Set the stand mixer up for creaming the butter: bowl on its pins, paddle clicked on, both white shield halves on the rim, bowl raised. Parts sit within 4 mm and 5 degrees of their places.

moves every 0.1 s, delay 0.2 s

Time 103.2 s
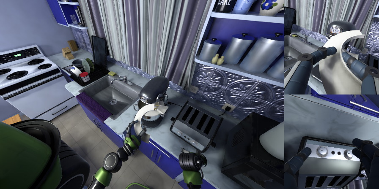C544 R580693306516585550404501528085t500448645i512551647m488551647e555659198 L492639337519497598597484481025t500528645i512501643m488470647e427646211 E519544

L492471561505502502500
L484478563502501504500
L477483565499500506500
L471489564496500507500
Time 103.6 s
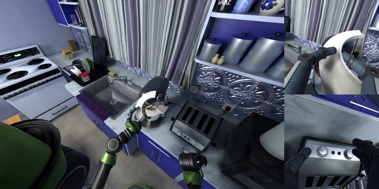C544 R580693306516585550404501528085t500448645i512551647m488551647e555659198 L492629352522489597596484477025t500528645i512501643m488470647e439654221 E519544

L467493564494500508500
L463500562492501509500
L461505560490502510500
L462514558488505510500
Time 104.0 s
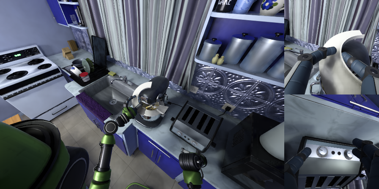C544 R580693306515585550404501528085t500448645i512551647m488551647e555659198 L485625372523492597597490476025t500528645i512501643m488470647e449661242 E519544

L465522555487507511500
L472532550486510512500
L479540545486512513500
L488548539487513513500
